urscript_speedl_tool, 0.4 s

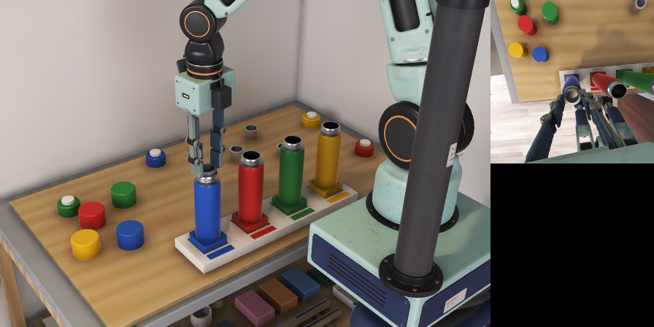R -64 636 1060, 0 100 1, 68 0 74, 38. Base. Camera 864, 1 52 86, 100 -1 0

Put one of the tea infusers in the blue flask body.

speedl(in_tool([0.001, 0.001, 0.010, 0.00, -0.02, 0.00]), a=5)
rq_move(193)
set_base([0.000, 0.000, 0.000])
